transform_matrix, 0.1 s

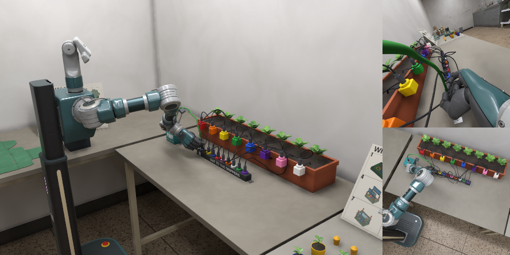R 606 -230 59, 76 -35 -55, -42 -91 0, 0, tips 20 39 106, 21 57 105, 6 44 68, -10 40 60, -21 40 54. Base. Camera -431 -1710 836, 51 78 -35, 83 -56 -4
matrix: 0.502 -0.418 0.757 0.606 -0.229 -0.908 -0.350 -0.230 0.834 0.002 -0.552 0.059; gripper: 0.000; thumb: 0.020 0.039 0.106; index: 0.021 0.057 0.105; middle: 0.006 0.044 0.068; ring: -0.010 0.040 0.060; little: -0.021 0.040 0.054
base: 0.000 0.000 0.000

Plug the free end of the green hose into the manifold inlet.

matrix: 0.496 -0.419 0.761 0.603 -0.228 -0.908 -0.351 -0.229 0.838 0.001 -0.546 0.066; thumb: 0.019 0.046 0.102; index: 0.020 0.052 0.104; middle: 0.006 0.044 0.066; ring: -0.010 0.041 0.057; little: -0.021 0.040 0.052
